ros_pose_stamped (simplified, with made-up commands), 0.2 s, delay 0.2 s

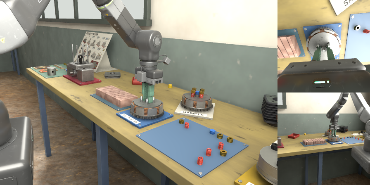R 586 173 67, 0 0 -100, 25 -97 0, 20. Base. Camera 215 -562 360, 39 87 -31, 91 -41 2
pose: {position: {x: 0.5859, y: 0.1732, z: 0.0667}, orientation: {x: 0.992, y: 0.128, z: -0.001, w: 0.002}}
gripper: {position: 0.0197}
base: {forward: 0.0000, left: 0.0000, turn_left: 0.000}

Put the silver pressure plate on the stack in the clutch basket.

pose: {position: {x: 0.5852, y: 0.1727, z: 0.0629}, orientation: {x: 0.992, y: 0.128, z: -0.001, w: 0.002}}
gripper: {position: 0.0347}
base: {forward: -0.0002, left: 0.0000, turn_left: 0.000}
